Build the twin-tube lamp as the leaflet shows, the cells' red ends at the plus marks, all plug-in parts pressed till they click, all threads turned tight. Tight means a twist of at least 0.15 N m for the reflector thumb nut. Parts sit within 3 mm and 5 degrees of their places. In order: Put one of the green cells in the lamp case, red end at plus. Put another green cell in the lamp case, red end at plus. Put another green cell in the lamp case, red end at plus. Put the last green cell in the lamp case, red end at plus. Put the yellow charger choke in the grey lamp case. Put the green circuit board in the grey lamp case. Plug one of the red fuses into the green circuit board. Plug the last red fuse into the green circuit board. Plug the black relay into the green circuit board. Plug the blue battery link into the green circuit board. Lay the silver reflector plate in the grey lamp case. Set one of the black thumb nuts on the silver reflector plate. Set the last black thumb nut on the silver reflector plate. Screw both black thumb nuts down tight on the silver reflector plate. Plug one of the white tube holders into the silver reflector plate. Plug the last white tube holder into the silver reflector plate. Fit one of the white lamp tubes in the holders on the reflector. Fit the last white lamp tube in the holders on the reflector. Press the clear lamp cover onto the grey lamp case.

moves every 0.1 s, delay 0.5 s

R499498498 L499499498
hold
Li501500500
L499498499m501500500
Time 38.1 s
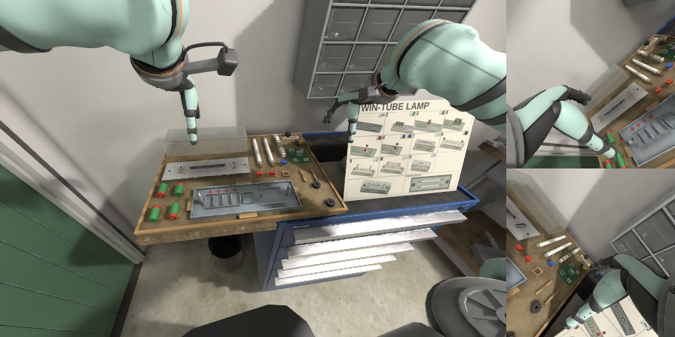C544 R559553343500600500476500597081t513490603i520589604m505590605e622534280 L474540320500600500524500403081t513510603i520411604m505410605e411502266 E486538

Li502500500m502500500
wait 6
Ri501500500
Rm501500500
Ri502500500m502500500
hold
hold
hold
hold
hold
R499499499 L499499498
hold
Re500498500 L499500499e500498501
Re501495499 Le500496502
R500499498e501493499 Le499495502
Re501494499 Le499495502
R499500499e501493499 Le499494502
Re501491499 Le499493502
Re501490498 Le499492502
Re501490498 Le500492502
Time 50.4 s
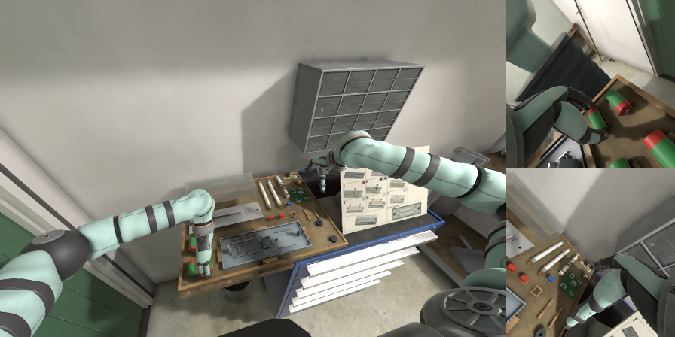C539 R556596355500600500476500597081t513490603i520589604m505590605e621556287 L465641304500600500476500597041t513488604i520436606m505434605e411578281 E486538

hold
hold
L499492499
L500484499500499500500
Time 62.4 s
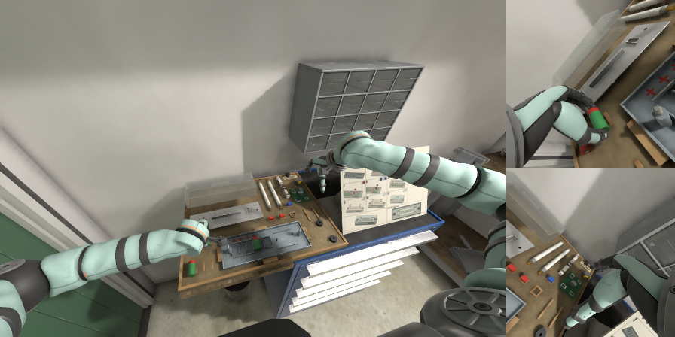C539 R556596355500600500476500597081t513490603i520589604m505590605e621556287 L462635324500600500524500403037t513487604i520437605m506437605e399582271 E486538

L548499493
L545504493
L535514493
L525523495
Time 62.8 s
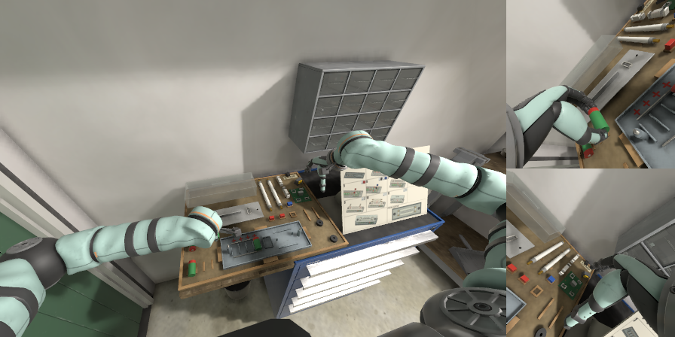C539 R556596355500600500476500597081t513490603i520589604m505590605e621556287 L476624322500600500524500403037t513487604i520437605m506437605e409579280 E486538

L513523497
L505518498
L501510498
L499504498
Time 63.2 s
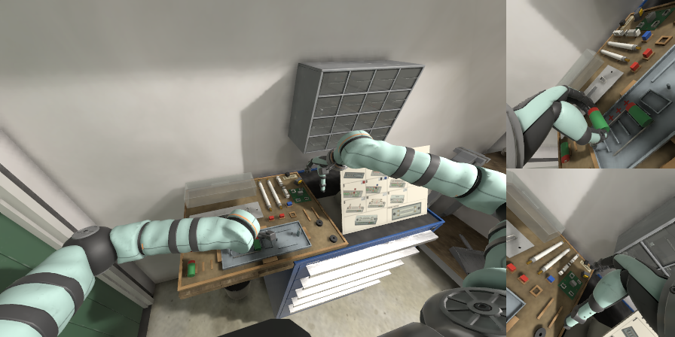C539 R556596355500600500476500597081t513490603i520589604m505590605e621556287 L495628320499600500524500403037t513487604i520437605m506437605e427582285 E486538

hold
L499499499
hold
hold
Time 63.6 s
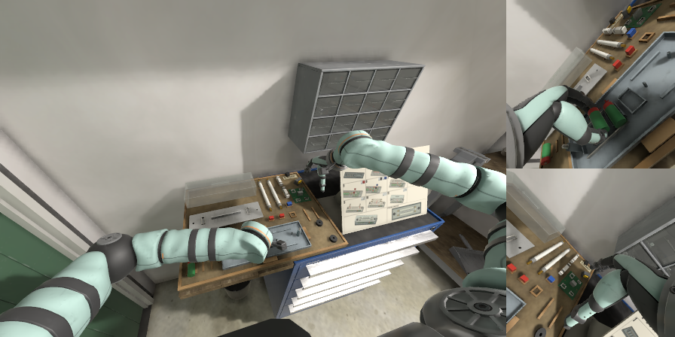C539 R556596355500600500476500597081t513490603i520589604m505590605e621556287 L500636320500600500524500403037t513487604i520437605m506437605e431587284 E486538

hold
L499499499
L499501499501501500500
L499503499
L499504499
L499505499
L499505499
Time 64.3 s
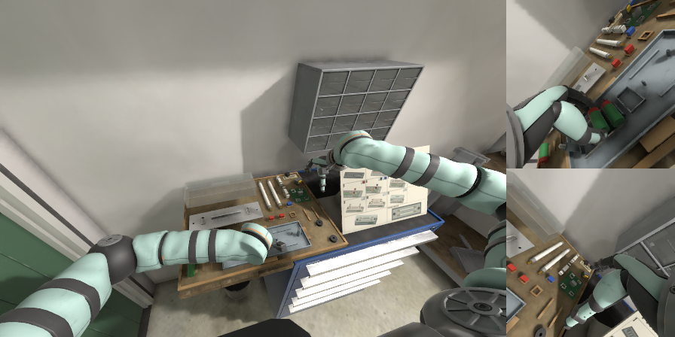C539 R556596355500600500476500597081t513490603i520589604m505590605e621556287 L499637320500600500524500403037t513487604i520437605m506437605e431587284 E486538

hold
L499500498
hold
L499499499
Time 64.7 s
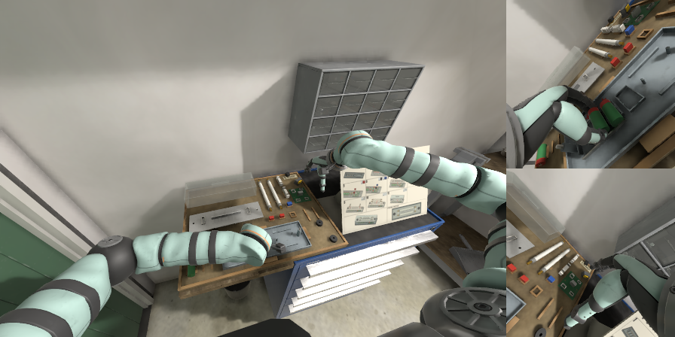C539 R556596355500600500476500597081t513490603i520589604m505590605e621556287 L499639320500600501523501403037t513487604i520437605m506437605e431588283 E486538

hold
hold
Lt501488498i500506499m499505499
Lt500496500i500502500m500502500
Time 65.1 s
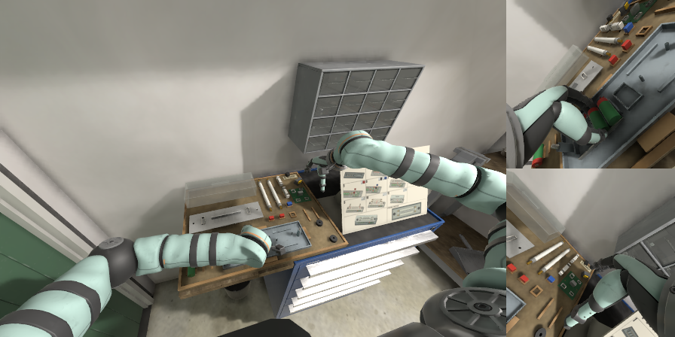C539 R556596355500600500476500597081t513490603i520589604m505590605e621556287 L499640320500600501523501403037t513487604i520437605m506437605e431589283 E486538

Lt500501500i500499500m500499500
Lt500501500i500498500
Lt500501500i500498500m500498500
Lt500502500i500497500m500497500
Lt500505500i500494500m500493500
Lt500509500i500490500m500489500
Lt500507500
Lt500504500m500495500
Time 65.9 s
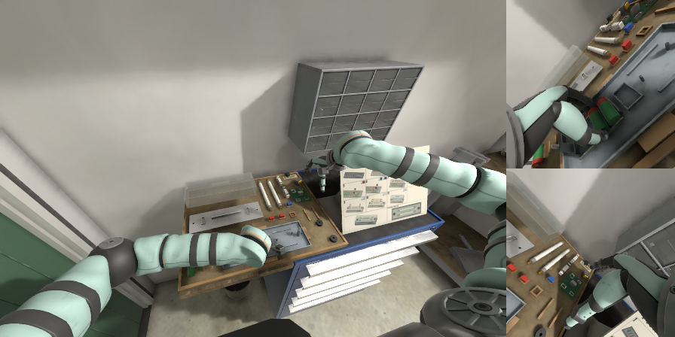C539 R556596355500600500476500597081t513490603i520589604m505590605e621556287 L499640320500600501523501403041t513489604i520435605m505436605e431588283 E486538

Lt500501500
hold
hold
hold
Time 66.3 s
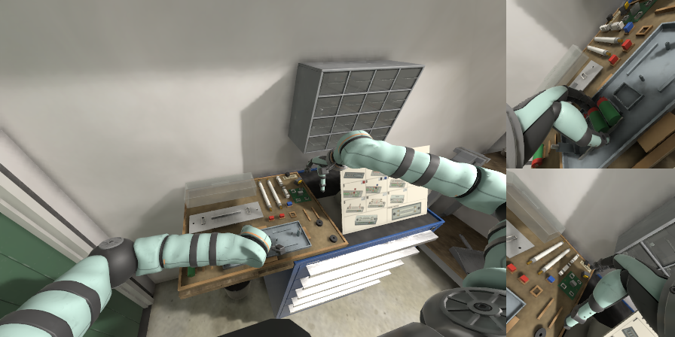C539 R556596355500600500476500597081t513490603i520589604m505590605e621556287 L499640320500600501523501403058t513496605i520426606m506426605e431589283 E486538

L499497499
L499496498
L500494498
L500489499
L496485498e496492504
L481484492e480491500
L464486485e464494494
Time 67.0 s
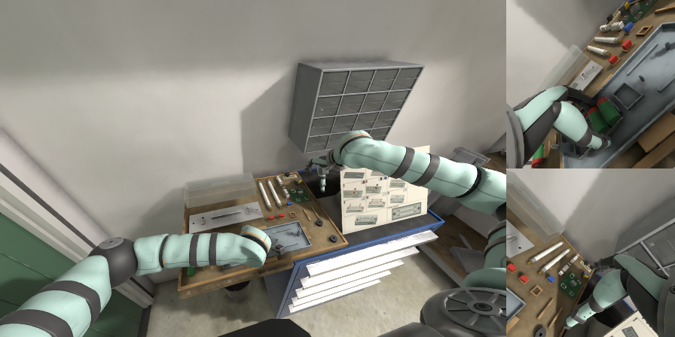C539 R556596355500600500476500597081t513490603i520589604m505590605e621556287 L499640320500600501523501403060t513497605i520425605m506425605e431588283 E486538

L453491481e455495488
L449497479499499500500e452496483
L448499478e452494478
L449500479
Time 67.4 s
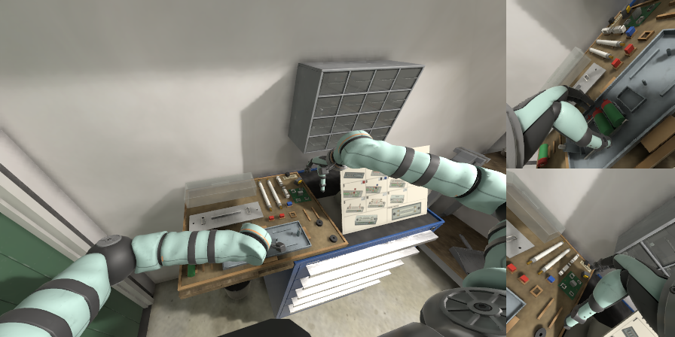C539 R556596355500600500476500597081t513490603i520589604m505590605e621555287 L498635319500600501523501403060t513497605i520425605m506425605e427586283 E486538

L450500480
L453501481
L465505485
L478508490
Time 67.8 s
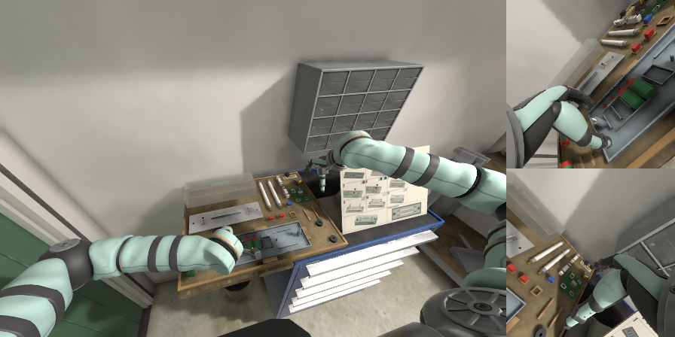C539 R556596355500600500476500597081t513490603i520589604m505590605e621556287 L478632311501600501524501403060t513497605i520425605m506425605e406584276 E486538

L489507495
L497504498
hold
hold
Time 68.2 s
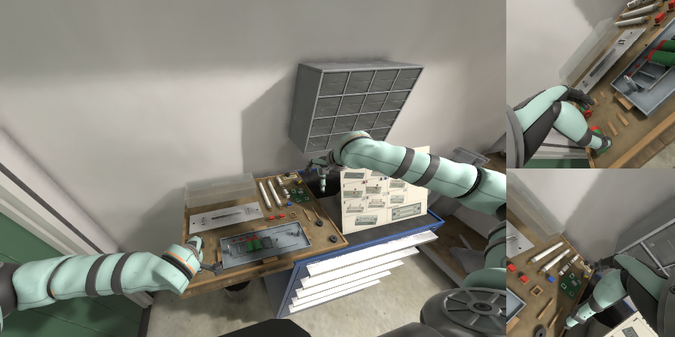C539 R556596355500600500476500597081t513490603i520589604m505590605e621556287 L457633304501600501524500403060t513497605i520425605m506425605e389580263 E486538

hold
hold
L499499499
hold
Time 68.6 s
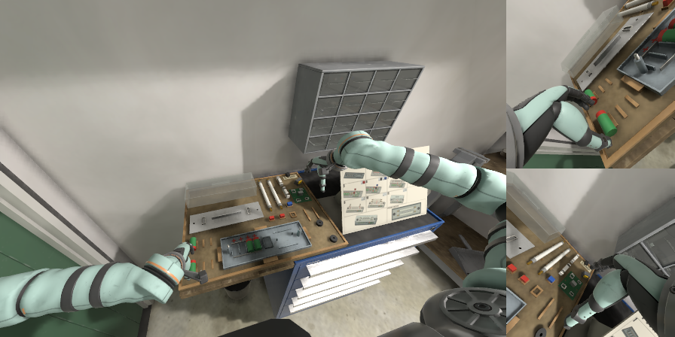C539 R556596355500600500476500597081t513490603i520589604m505590605e621556287 L453636302500600500524500403060t513497605i520425605m506425605e387581261 E486538

hold
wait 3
L500498499
hold
hold
